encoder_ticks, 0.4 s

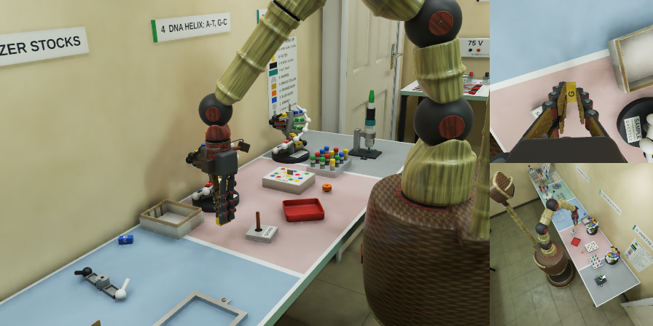R joints -8 11 38 93 0 38 -46, 560 78 77, 1 0 -100, 82 -58 0, 17. Torso joints 164. Base. Camera 231 1060 603, 24 -90 -35, -97 -24 -5
1953,2171,2477,3101,2050,2484,1520,17,164,0,0,2048

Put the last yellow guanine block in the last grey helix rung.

1874,2253,2405,2976,2051,2606,1875,12,164,0,0,2048
